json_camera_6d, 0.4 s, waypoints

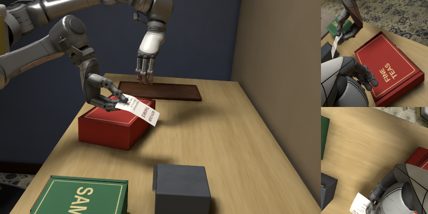R -102 -13 914, 89 41 -17, -33 87 36, 0, tips 17 43 134, 24 57 135, 6 55 135, -11 51 131. L -47 -110 1191, 1 83 56, 29 -54 79, 59, tips 12 -13 134, 24 -88 135, 7 -89 135, -11 -89 131. Base. Camera 473, 6 -94 -35
{"right": {"position": [-0.102, -0.013, 0.914], "rotation": [-0.298, 0.265, -0.917, -0.332, 0.872, 0.360], "gripper": 0.000, "thumb": [0.017, 0.043, 0.134], "index": [0.024, 0.057, 0.135], "middle": [0.006, 0.055, 0.135], "ring": [-0.011, 0.051, 0.131]}, "left": {"position": [-0.047, -0.110, 1.191], "rotation": [-0.958, -0.156, 0.242, 0.288, -0.537, 0.793], "gripper": 0.059, "thumb": [0.012, -0.013, 0.134], "index": [0.024, -0.088, 0.135], "middle": [0.007, -0.089, 0.135], "ring": [-0.011, -0.089, 0.131]}, "base": [0.000, 0.000, 0.000]}

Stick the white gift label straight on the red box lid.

{"right": {"position": [-0.132, -0.050, 1.007], "rotation": [-0.374, 0.255, -0.892, -0.312, 0.871, 0.380], "gripper": 0.000, "thumb": [0.016, 0.052, 0.131], "index": [0.024, 0.052, 0.133], "middle": [0.006, 0.050, 0.133], "ring": [-0.011, 0.051, 0.131]}, "left": {"position": [-0.047, -0.110, 1.190], "rotation": [-0.962, -0.148, 0.229, 0.272, -0.539, 0.797], "gripper": 0.060, "thumb": [0.012, -0.013, 0.134], "index": [0.025, -0.087, 0.136], "middle": [0.007, -0.089, 0.136], "ring": [-0.011, -0.089, 0.131]}, "base": [0.000, 0.000, -0.001]}
